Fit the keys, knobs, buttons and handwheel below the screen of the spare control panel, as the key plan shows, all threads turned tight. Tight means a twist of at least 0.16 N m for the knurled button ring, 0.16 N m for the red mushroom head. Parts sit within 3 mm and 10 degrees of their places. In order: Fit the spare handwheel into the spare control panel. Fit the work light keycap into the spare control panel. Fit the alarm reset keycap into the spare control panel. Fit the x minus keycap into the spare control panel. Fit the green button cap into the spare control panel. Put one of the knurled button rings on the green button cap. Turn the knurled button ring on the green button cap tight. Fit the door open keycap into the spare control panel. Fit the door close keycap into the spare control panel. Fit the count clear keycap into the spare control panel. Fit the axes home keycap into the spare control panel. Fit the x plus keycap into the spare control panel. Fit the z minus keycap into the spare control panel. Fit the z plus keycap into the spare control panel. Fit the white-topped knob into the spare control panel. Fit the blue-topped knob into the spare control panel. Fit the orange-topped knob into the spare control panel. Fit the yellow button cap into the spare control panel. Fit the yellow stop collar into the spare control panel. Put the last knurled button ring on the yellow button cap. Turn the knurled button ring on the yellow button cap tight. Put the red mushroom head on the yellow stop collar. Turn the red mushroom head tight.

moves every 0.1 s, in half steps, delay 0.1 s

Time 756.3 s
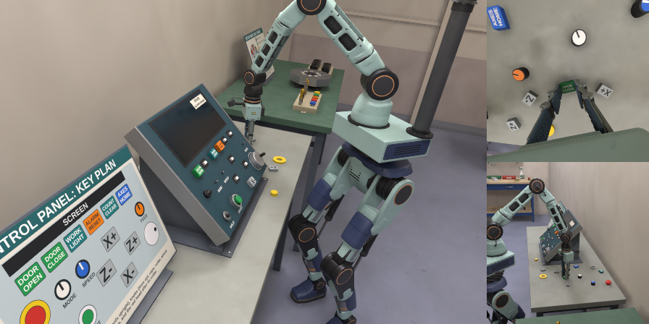C528 R519662602500600499484501599032e558518576

R493418484502502500500
R489398472502504500500
R486386459500506498500
R484386455500504498500
R478386449500504500500e562460461
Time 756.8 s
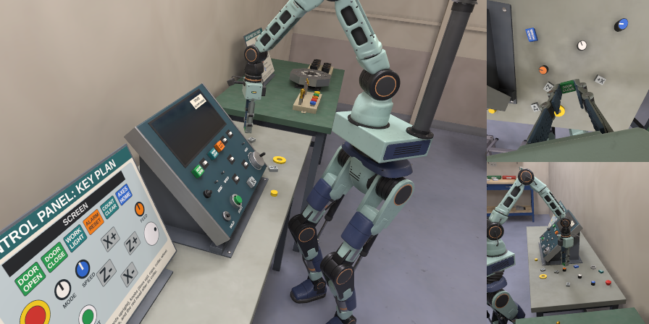C528 R517638595499600500487500599032e570507568

R476386443500504500500
R477390437500504500500
R475396433500504500500
R475402425500506502500
R473408417500506502500
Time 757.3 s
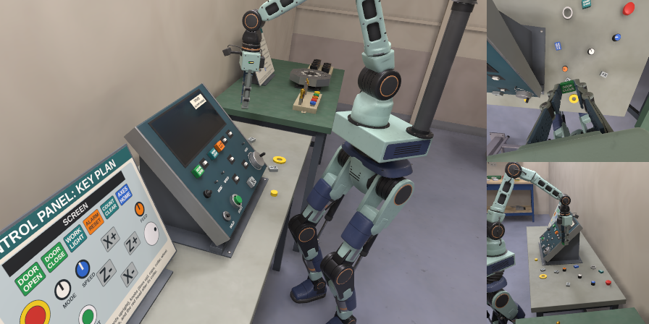C528 R511608579498600500491500600032e586498560

R472418409502506504500
R468428399502506504500
R469444389502508506500
R471464381502510510500
R473488377502510512500
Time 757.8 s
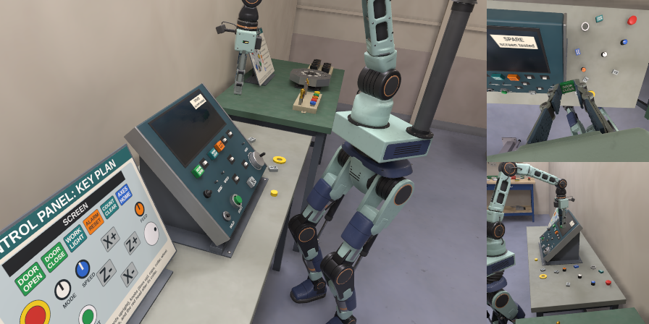C528 R503589552493600502498497600032e592496555

R477506373501510516500
R485526377503510520500
R493536380503512524500
R499542380503514528500
R503544380505514532500
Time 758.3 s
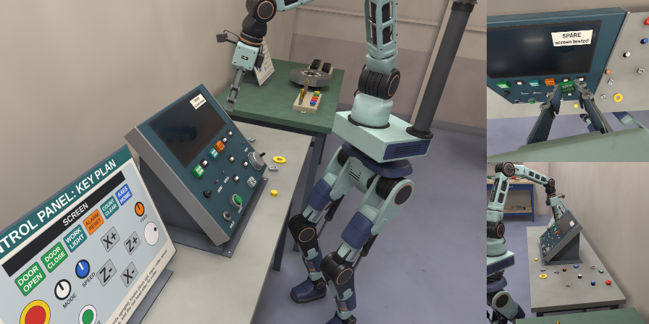C528 R499595516474596508512495599032e595499540

R507540380506512538500e541524418
R505536380506512542500e552536402
R497540384504512544500
R484548393504512544500
R475554419502508538500
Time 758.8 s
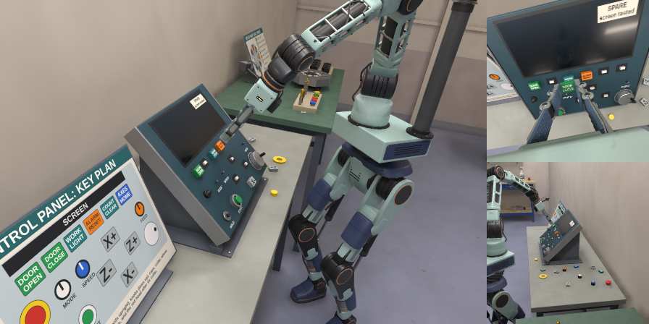C528 R500605487446583516524496597032e604507519

R470556447503504530500
R467546483501502518500
R468536505
R480520511
hold
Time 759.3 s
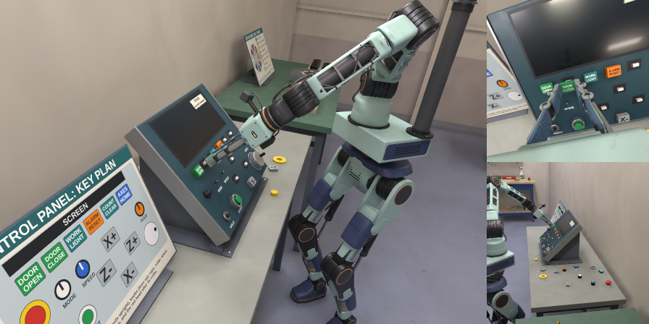C528 R492618478433571520528500596032e608525499

hold
hold
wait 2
R496500502500502498500
R494500502498502494500
R494502502496500492500
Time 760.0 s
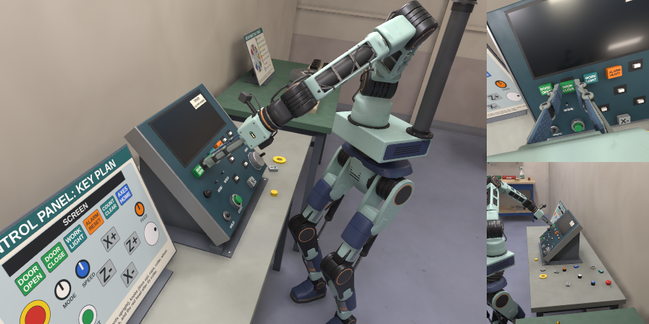C528 R492618478433571520529500596032e607525499

R494502502496500492500
R494504504
R492506504
R494508502
R494508502
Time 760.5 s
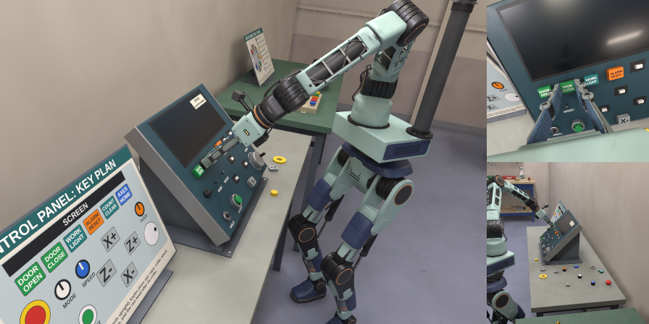C528 R490619479437575519529500596032e602524502

R492510502
R492510502
R490512504
R488514504
R486518505
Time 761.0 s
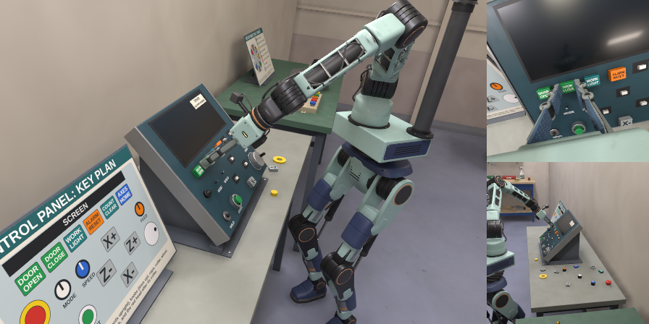C528 R489620479436574519529501596032e601526501

R496504500500500500500
R496504500500500498500
hold
hold
hold
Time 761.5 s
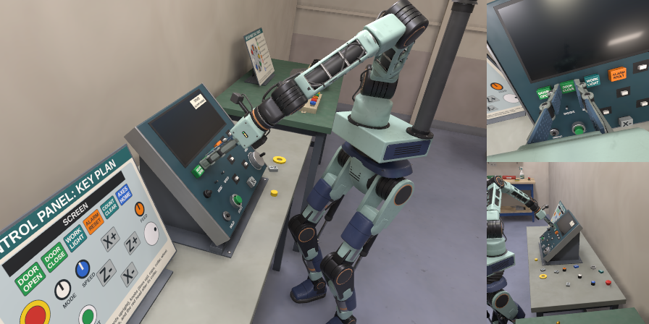C528 R489620479436574519529501596032e602525501

hold
R496504500
R500500500500502498500
R502498500
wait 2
R502498500500500498510
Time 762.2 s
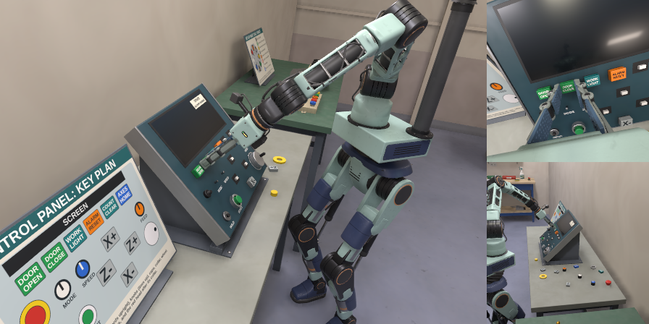C528 R489620479436575519529500596032e602525501

hold
hold
hold
R506492498
R518478495
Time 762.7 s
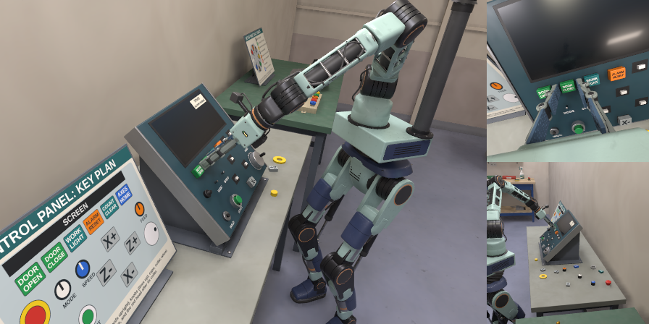C528 R489620479437575519529500596042e601525502

R522462501
R515450515500498496503
R500434538500498492500
R487420562500498490500
R479412575500496490500
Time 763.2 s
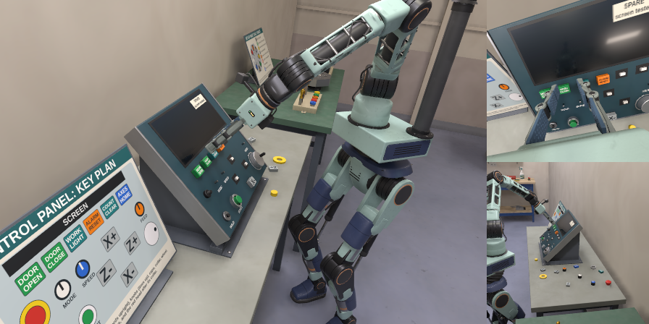C528 R492606484439577518528499596045e604516508

R473412581500496490500
R467414583500496488500
R464418585500496488500
R460424588500496488500
R454432590500494488500
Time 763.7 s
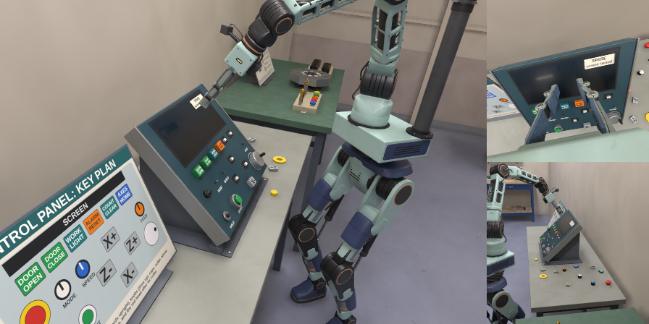C528 R483581509447584515523496597045e598502532

R448442596501494486500
R444456602499494486500
R442476602499492486500
R440500604499492484500
R440524604499492484500
